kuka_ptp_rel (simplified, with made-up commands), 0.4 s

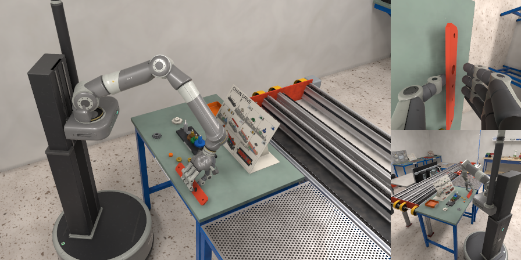R joints -12 64 -38 82 -2 72 103, 583 -193 45, -36 -23 -91, -76 -49 42, 32, tips 0 -31 176, 30 24 179, 0 25 178, -30 25 178. Torso joints 797. Base. Camera 704 -1501 1352, -7 80 -60, 100 9 0

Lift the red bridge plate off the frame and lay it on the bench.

PTP_REL {A1 -0.02, A2 0.83, A3 0.16, A4 -1.41, A5 -0.03, A6 0.79, A7 0.27}
GRIP(34.2)
SET_thumb({thumb_x 0.0, thumb_y 1.4, thumb_z -0.2})
SET_index({index_x 0.0, index_y 0.5, index_z -1.0})
